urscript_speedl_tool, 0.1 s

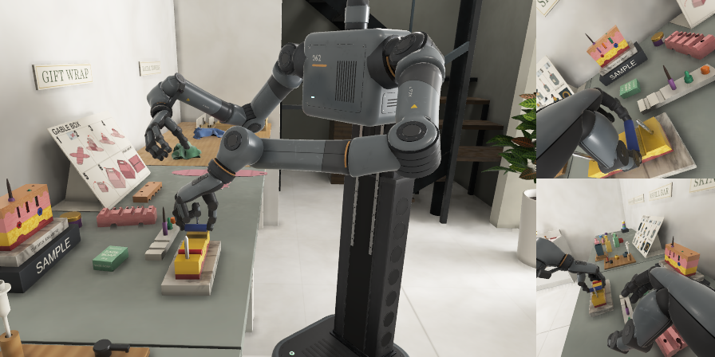R -262 247 1066, 61 70 -36, -51 0 -86, 61, tips 17 8 124, 27 86 125, 6 85 125, -16 85 121. L -168 373 811, -3 100 1, 98 2 17, 30, tips 16 -13 123, 26 -74 125, 6 -44 64, -13 -42 57. Base. Camera 471, 0 30 95, 100 -1 0

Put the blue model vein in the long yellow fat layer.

speedl(in_tool([0.000, 0.000, 0.000, 0.00, 0.00, 0.00]), a=5) # right
rq_move(92) # right
set_thumb([0.000, 0.000, 0.000]) # right
set_index([0.000, 0.000, 0.000]) # right
set_middle([0.000, 0.000, 0.000]) # right
set_ring([0.000, 0.000, 0.000]) # right
speedl(in_tool([-0.007, 0.001, 0.050, 0.00, 0.00, 0.00]), a=5) # left
rq_move(217) # left
set_thumb([0.000, 0.000, 0.000]) # left
set_index([0.000, 0.000, 0.000]) # left
set_middle([0.000, 0.000, 0.000]) # left
set_ring([0.000, 0.000, 0.000]) # left
set_base([0.000, 0.000, 0.00])
